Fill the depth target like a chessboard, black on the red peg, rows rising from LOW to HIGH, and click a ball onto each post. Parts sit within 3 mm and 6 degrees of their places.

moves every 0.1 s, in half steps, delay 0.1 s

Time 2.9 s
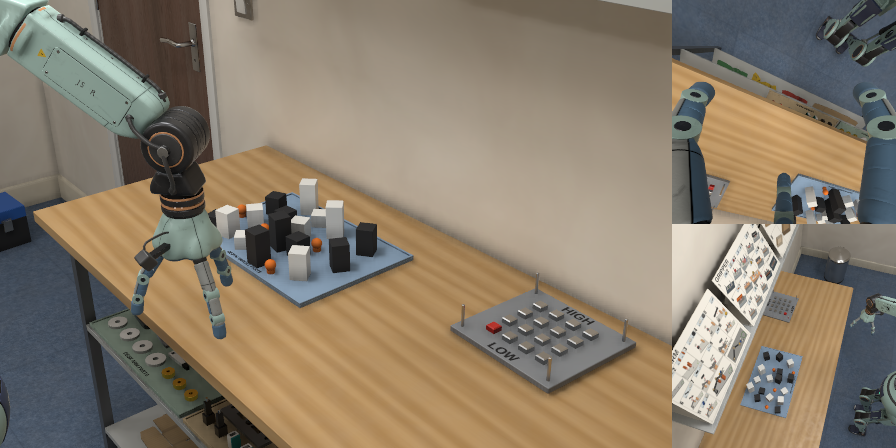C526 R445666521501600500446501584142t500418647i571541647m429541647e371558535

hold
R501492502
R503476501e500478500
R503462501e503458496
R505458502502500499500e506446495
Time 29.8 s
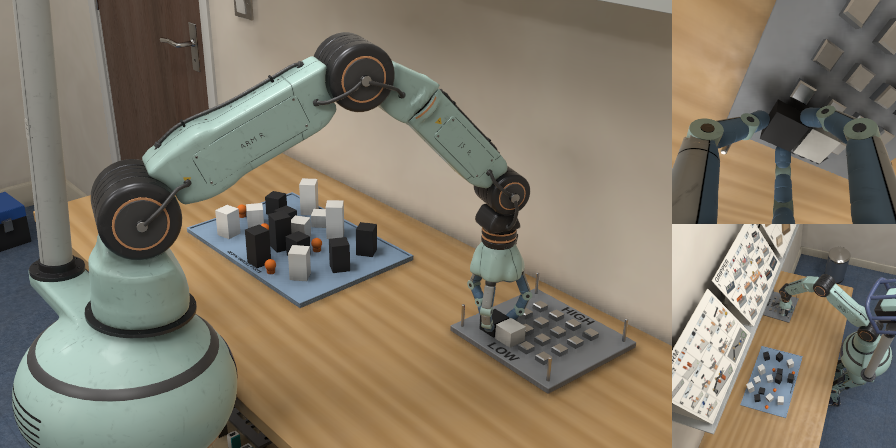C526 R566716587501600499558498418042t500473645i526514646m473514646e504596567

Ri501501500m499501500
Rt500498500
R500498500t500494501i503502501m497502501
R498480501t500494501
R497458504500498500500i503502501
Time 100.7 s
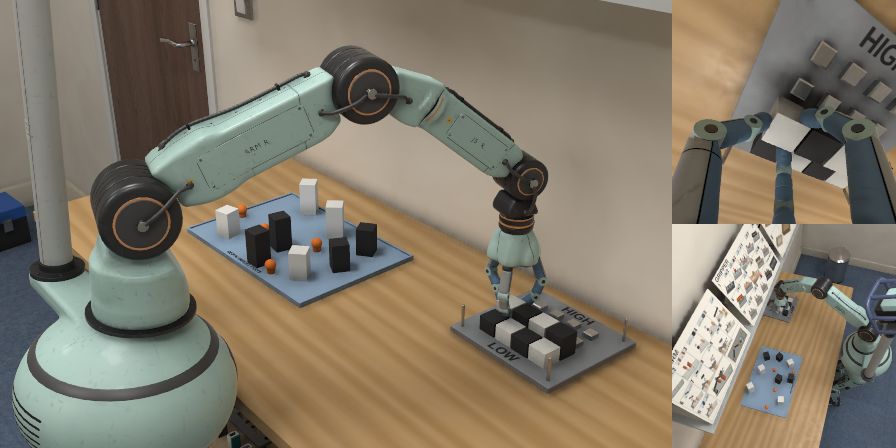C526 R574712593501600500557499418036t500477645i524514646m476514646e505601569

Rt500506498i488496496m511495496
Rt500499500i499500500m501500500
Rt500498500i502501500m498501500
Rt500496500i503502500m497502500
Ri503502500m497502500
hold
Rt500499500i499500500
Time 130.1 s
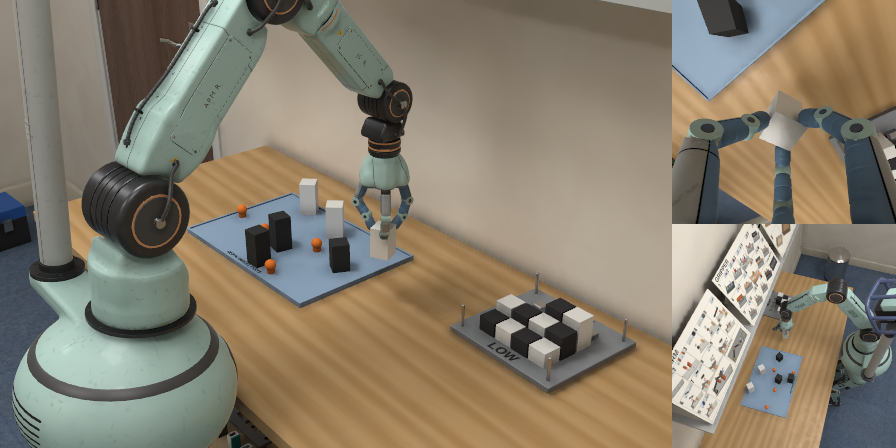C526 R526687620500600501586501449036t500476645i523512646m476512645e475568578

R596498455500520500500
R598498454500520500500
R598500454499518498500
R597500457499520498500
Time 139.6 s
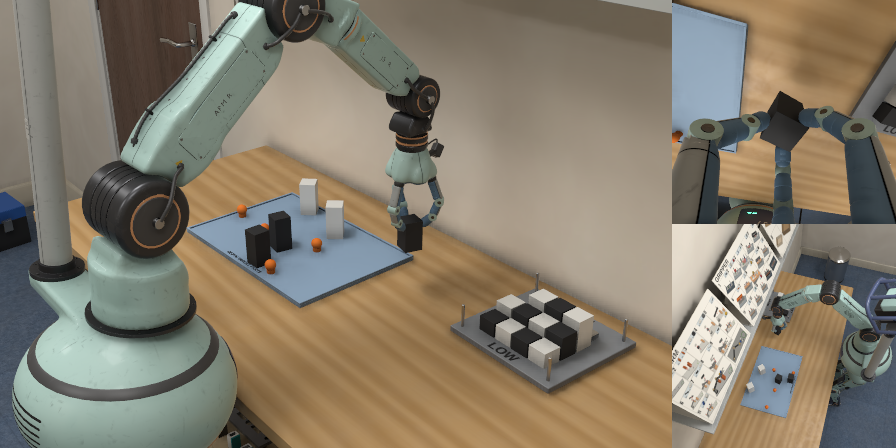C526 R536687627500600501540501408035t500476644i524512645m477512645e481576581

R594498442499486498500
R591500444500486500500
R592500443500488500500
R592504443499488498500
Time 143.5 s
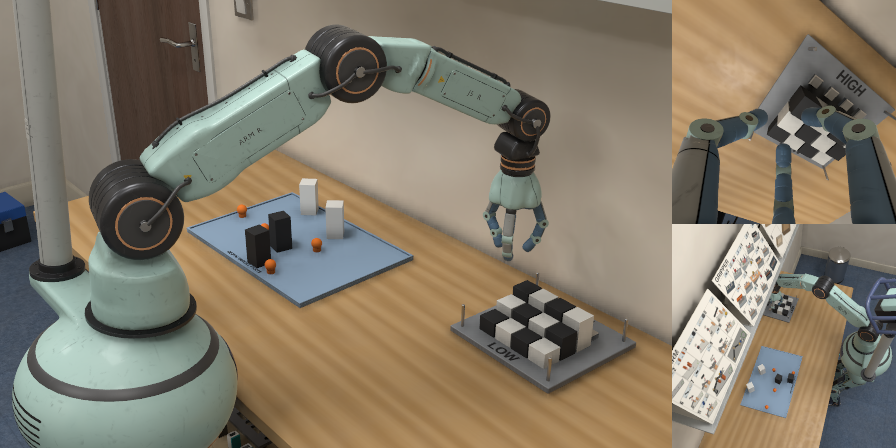C526 R571688608501600502568501427039t500473647i524514647m476514647e498590574

R416496569503478501500t500508497i490494496m510495496
R416506569502476499500t500501500i499500500m501500500
R416512569500476500500t500498501i502501501
R416514569500478500500
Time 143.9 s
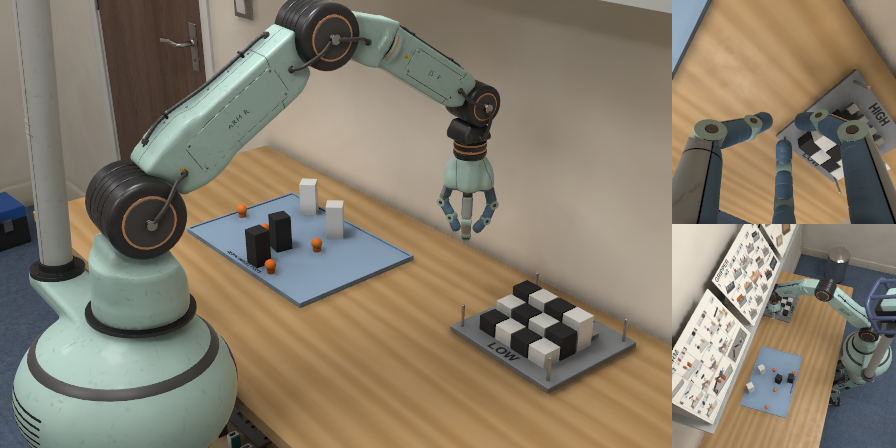C526 R552688623501600502580501440032t500476646i520512646m479512646e488582581

R415514571502476499500
R416514569502476499500
R416514569503476501500
R416512569503476501500
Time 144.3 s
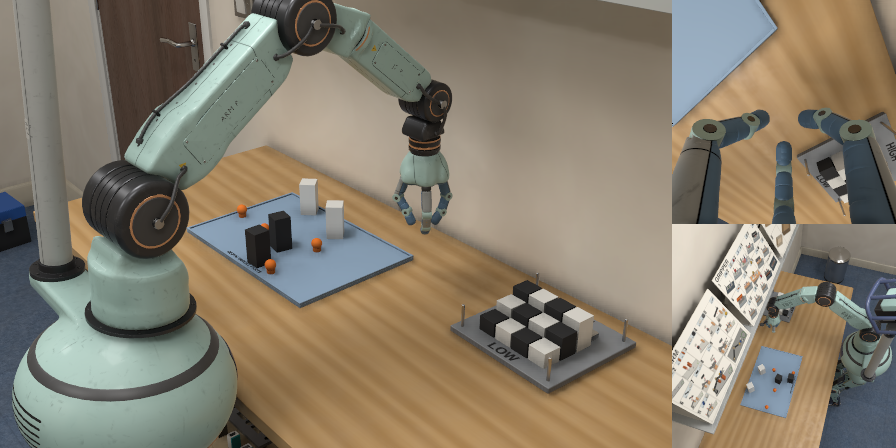C526 R533691639501600504589500455035t500474647i522513646m478513646e480579588

R414514569502476499500
R414514569502478499500
R415514571502478499500
R416514569500476500500
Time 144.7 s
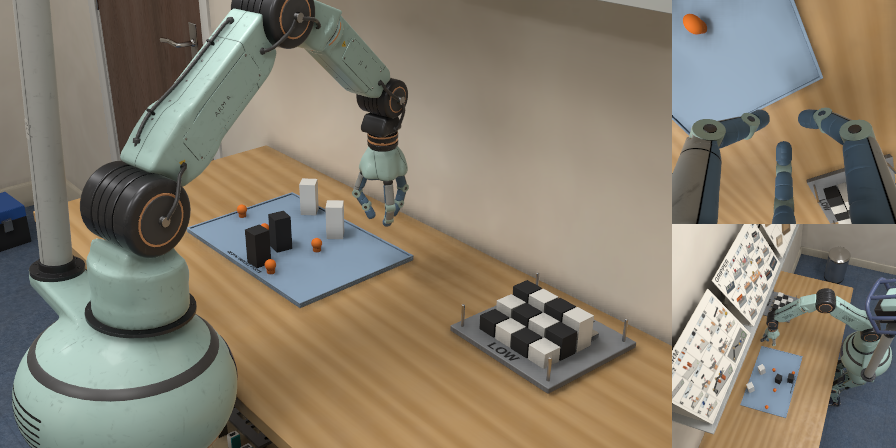C526 R514694654502600505596500472035t500474647i522513646m478513646e471579596

R416516569502476499500
R414514569502476499500
R414514569502476499500
R417514568502478499500
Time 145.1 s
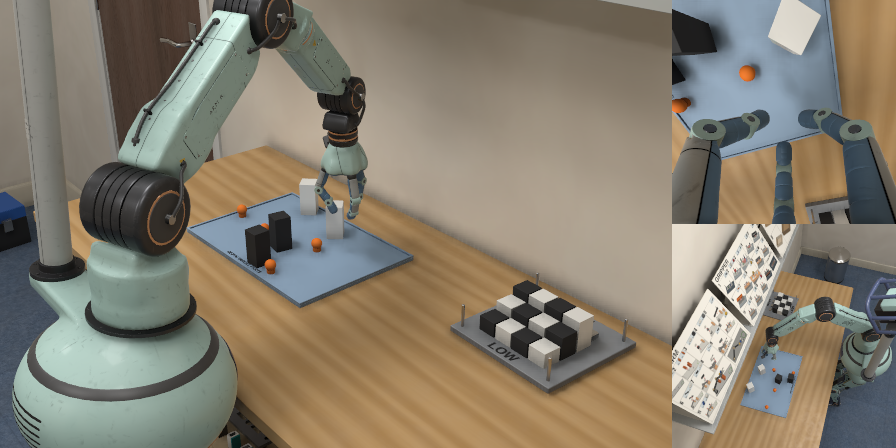C526 R496697670502600505599498490035t500474647i522513646m478513646e463582605

R416514569502476499500
R417514570501476497500
R415514571501476497500
R414514569502476499500
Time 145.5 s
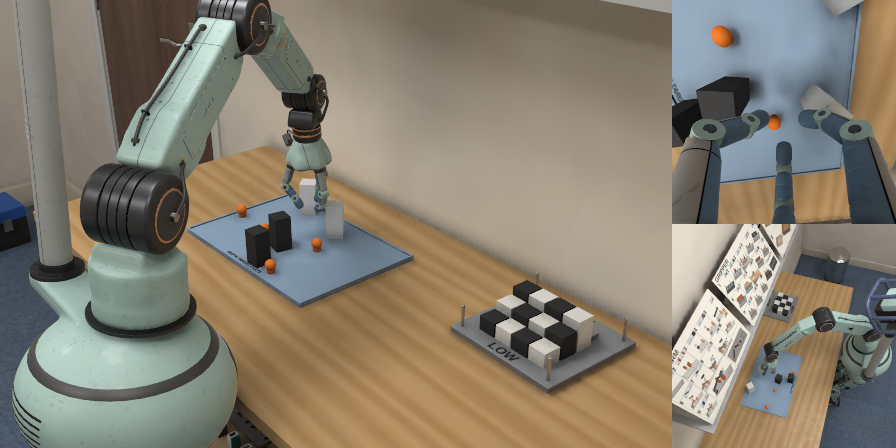C526 R477701685503600506600497508035t500474647i522513646m478513646e453588614

R416514569502478499500
R417514568502478499500
R417516570502476499500
R417518570502476499500
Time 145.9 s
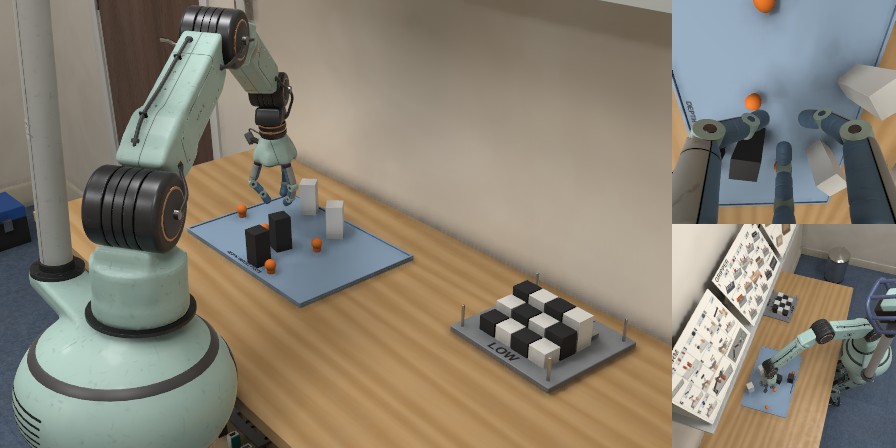C526 R458704700503600507597496525035t500474647i522513646m478513646e444598622

R417520568501478497500
R422520563501482497500
R434518552502486499500
R458514536
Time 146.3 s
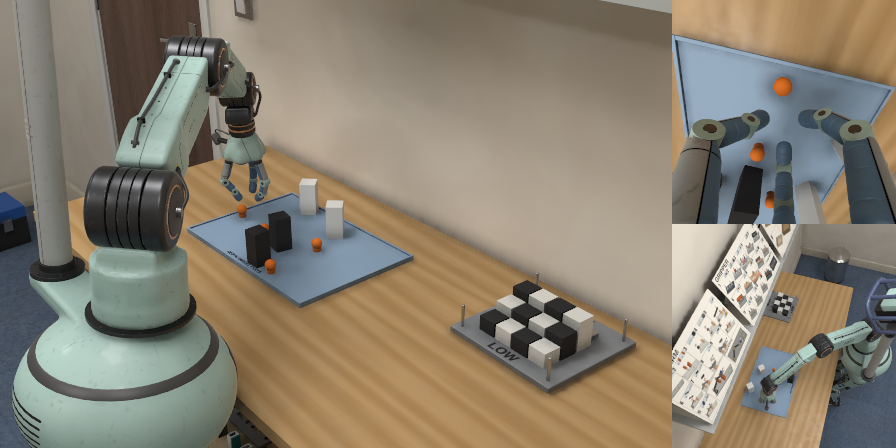C526 R441708714504600507592494538035t500474647i522513646m478513646e434612629

R477508520
hold
hold
hold
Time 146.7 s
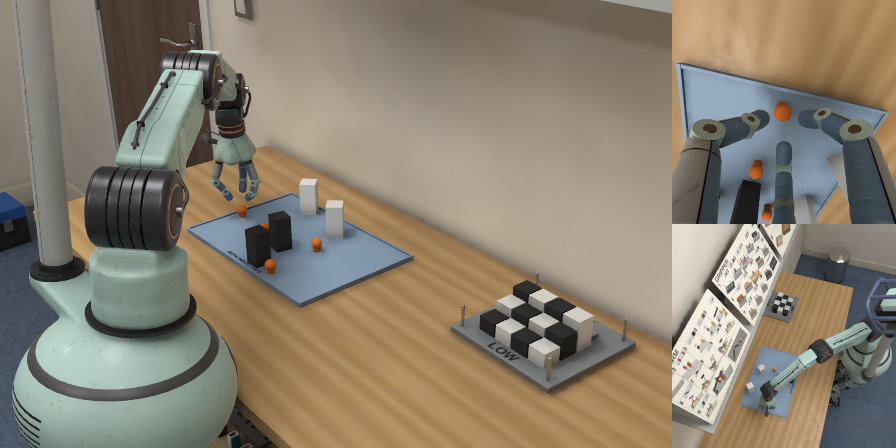C526 R438709716503600508592494539035t500474647i522513646m478513646e432616630

R501514502
R504528503
R503540501
R500544500
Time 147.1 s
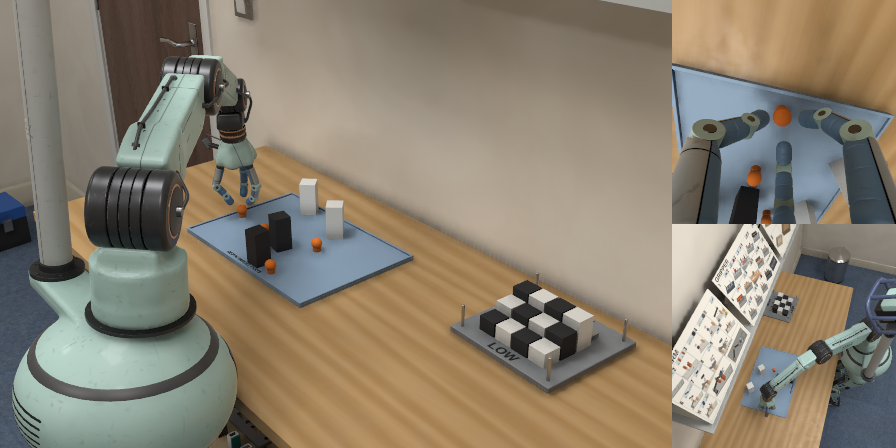C526 R439714716503600508592494539035t500474647i522513646m478513646e432620631

R500538500
R500524500
R500512500
hold
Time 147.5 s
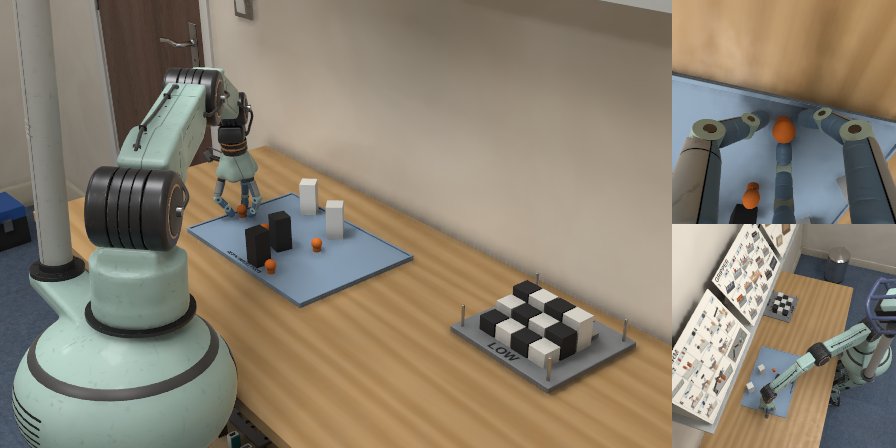C526 R439720716503600508592494539035t500474647i522513646m478513646e432625631

hold
hold
Rt500512500i490494500m510495500
hold
Rt500506500i495497500m505497500
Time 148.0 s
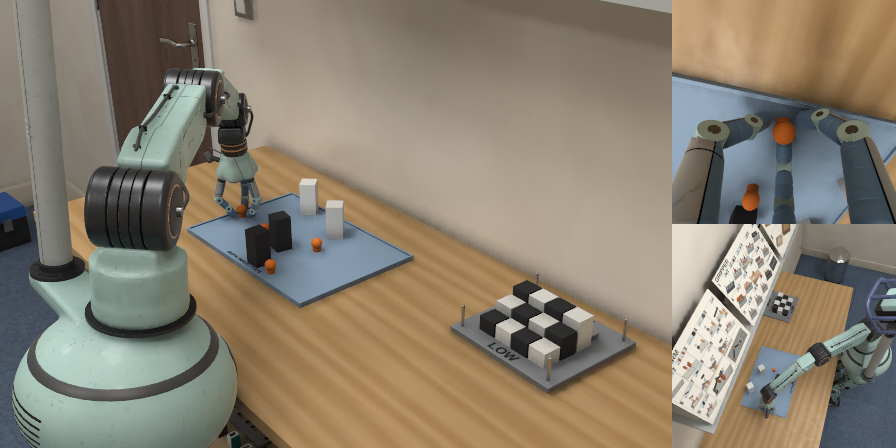C526 R439720716503600508592494539020t500483647i516509647m484510647e432625631

Rt500508496i489494494m511493495
Rt500517490i479488486m521487486
Rt500523486i472484479m528484479
R500490500t500527482i468482473m533481472
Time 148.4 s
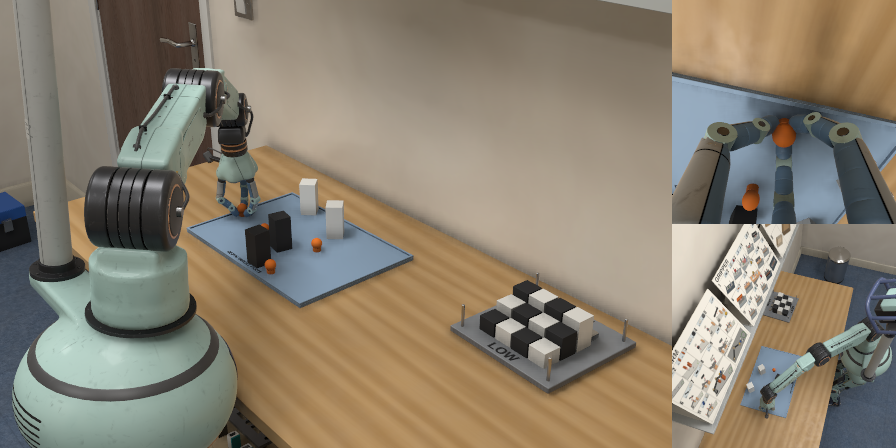C526 R439720716503600508592494539012t500486645i512507645m487507645e432625631

R502472499t500527482i467481472m533481471
R507448492t500527482m534481471
R518428478500498500500
R536424460
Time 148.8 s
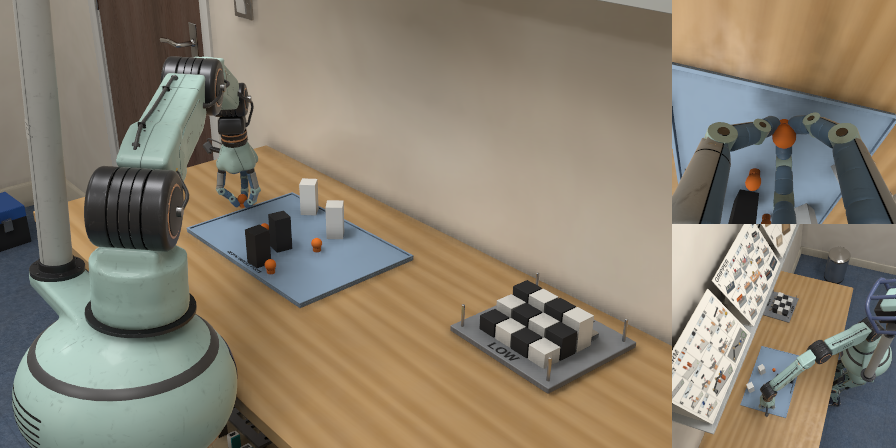C526 R441710714503600508592494540011t500487645i512507645m487507645e434614629

R554438442498498501500
R563458429498496501500
R568474422498496501500
R570486421498496501500
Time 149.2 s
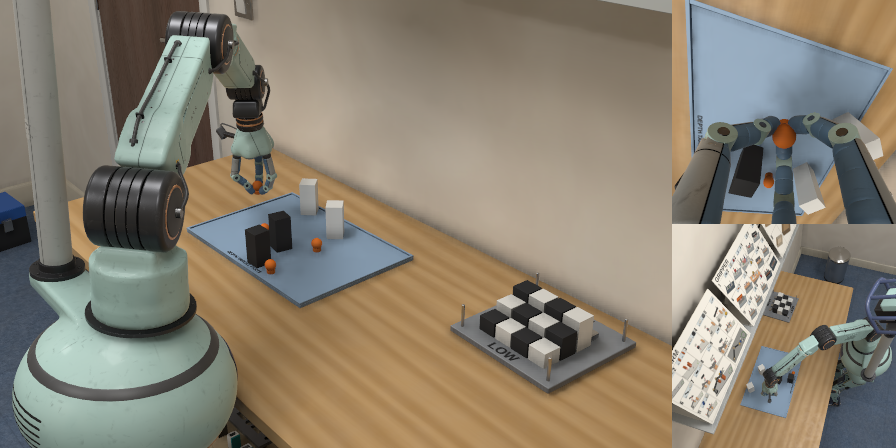C526 R454700700503600508591494542011t500487645i512507644m487507645e441593620

R571494422497496499500
R572498420496496500500
R570500421496496502500
R571500422498496501500
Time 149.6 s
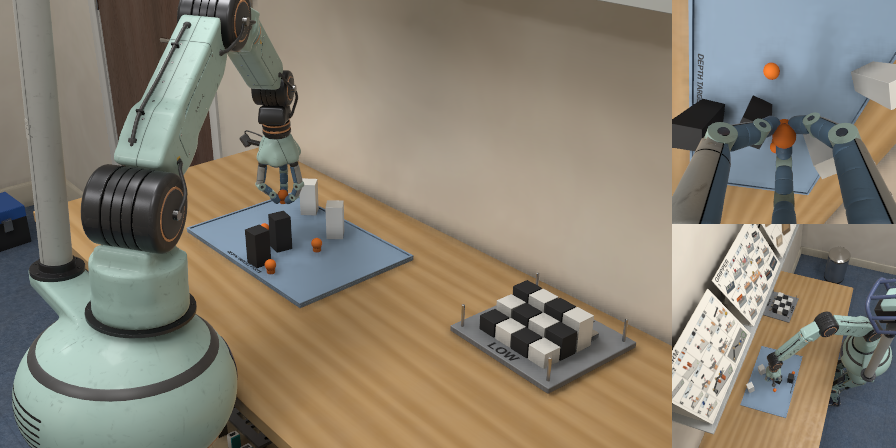C526 R469699682502600507589495545011t500487645i512507644m487507645e450583611

R571500422497496499500
R572500420497496499500
R572500420498496501500
R570498421498496501500
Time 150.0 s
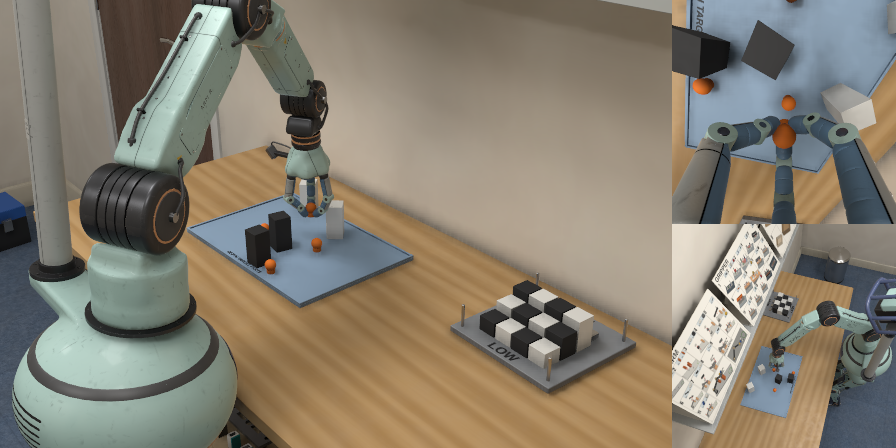C526 R485699665502600506588496548011t500487645i512507644m487507645e458577603

R570500421
R570500421497496499500
R570500421
R569500423498496501500
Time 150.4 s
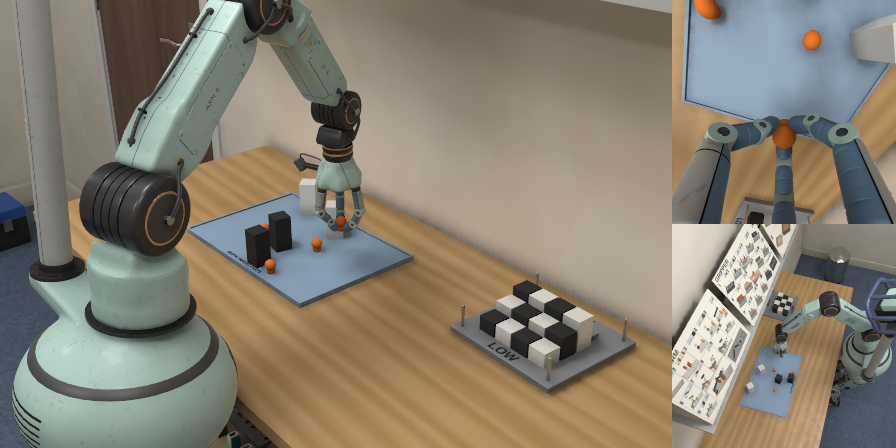C526 R501699647501600506586496550011t500487645i512507644m487507645e466573594

R571500422498496501500
R573500422497496499500
R573500422497496499500
R570500421
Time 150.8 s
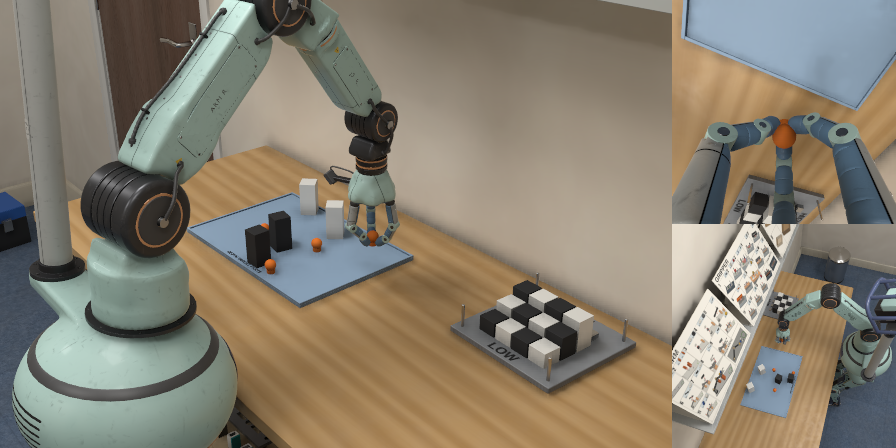C526 R517699630501600505585497553011t500487645i512507644m487507645e474572586

R569500423500496500500
R572502420
R571502422497496499500
R569504423497496499500i469481473m534481470
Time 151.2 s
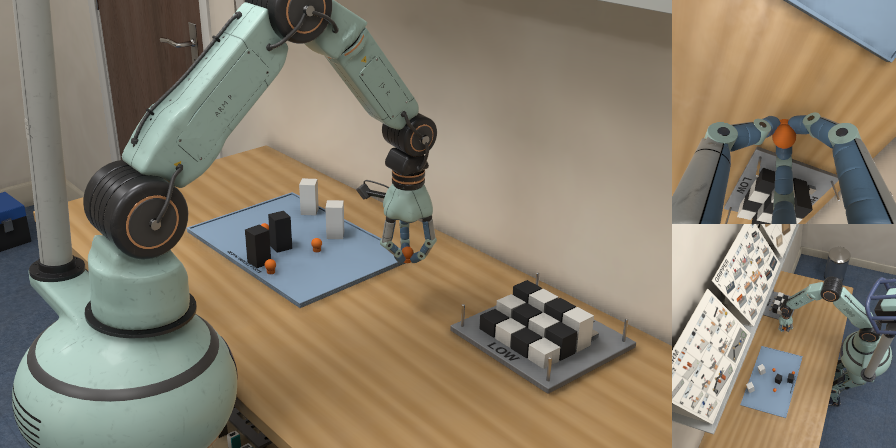C526 R532699613500600504583497555011t500487645i512507644m487507645e482573577

R570506421497496499500
R568510426497496499500
R566514430498496501500
R552514443
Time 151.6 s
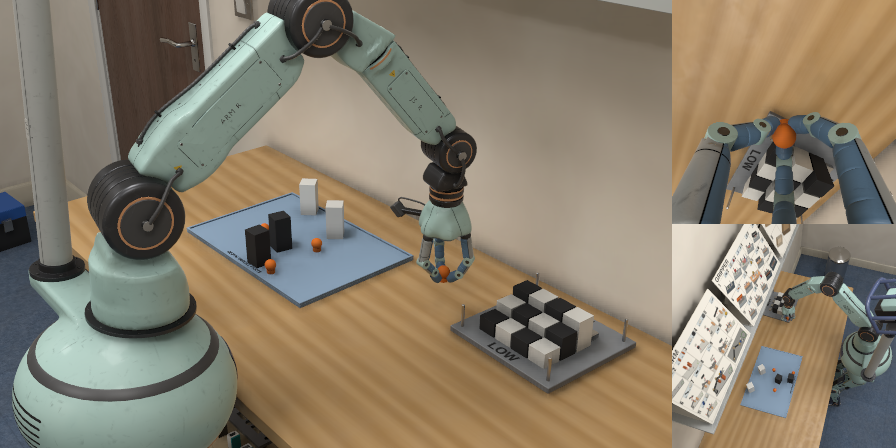C526 R548701596500600503582498558011t500487645i512507644m488507645e491578569

R532510462
R517506480499500498500
R507502492
R502500499
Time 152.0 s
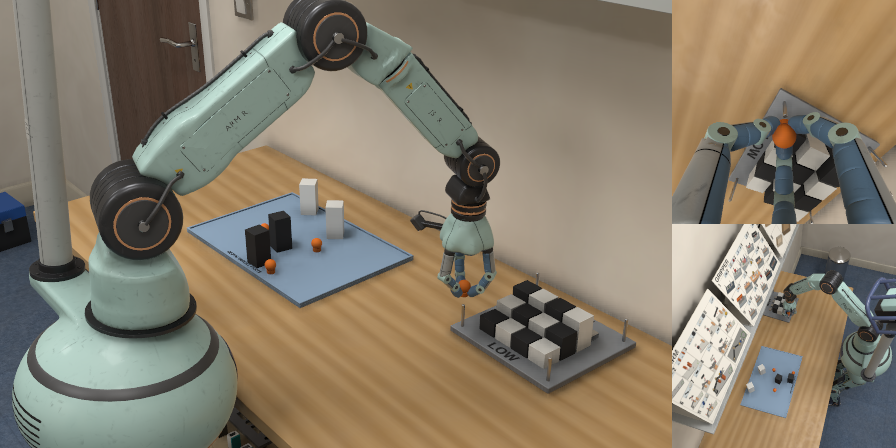C526 R552703590500600503581498558011t500487645i512507644m488507645e494580567

hold
hold
R500508504497500499500
R501516506494500501500
R500522504
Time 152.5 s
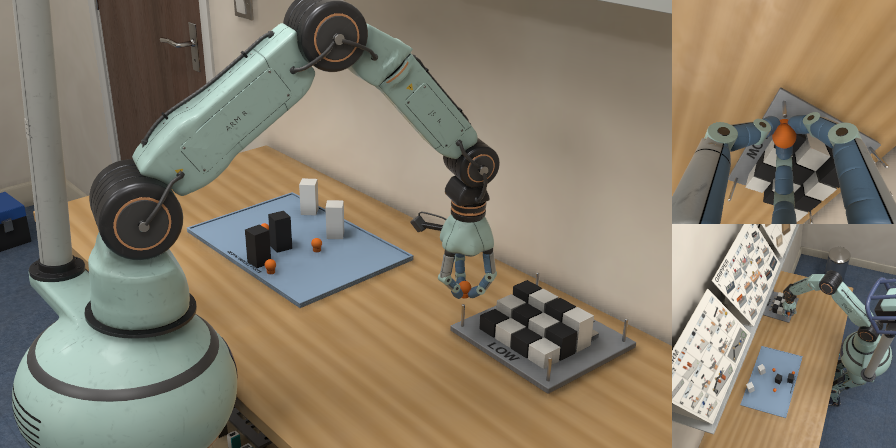C526 R553704591500600501581500558011t500487645i512507644m488507645e494581568

R498526501
R500522500
R500516500
hold
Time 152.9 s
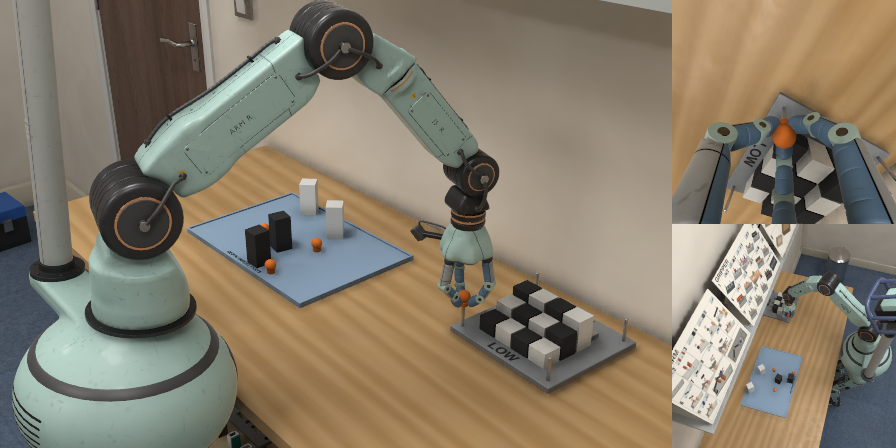C526 R552709591499600500581500558011t500487645i512507644m488507645e496584569

hold
hold
R500506500
R500514500
R500518500
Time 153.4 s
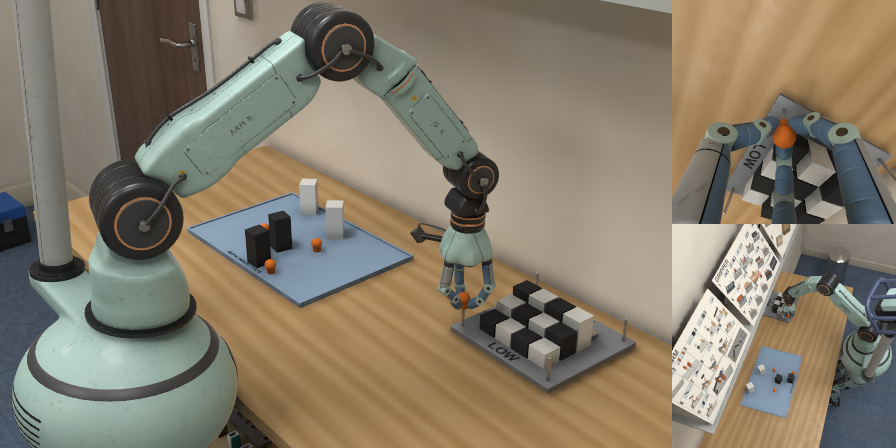C526 R552710591500600500581500558011t500487645i512506644m488507645e496585569

R500522500
hold
Rt500527482i467482472m532481472
R501510502
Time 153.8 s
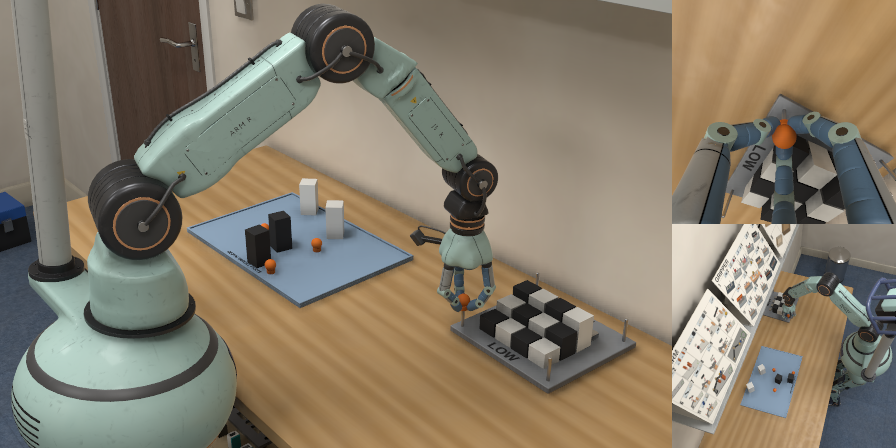C526 R552711591500600500581500558011t500487645i512506644m488507644e497585569

R501502502
R501498502
R500496500
hold
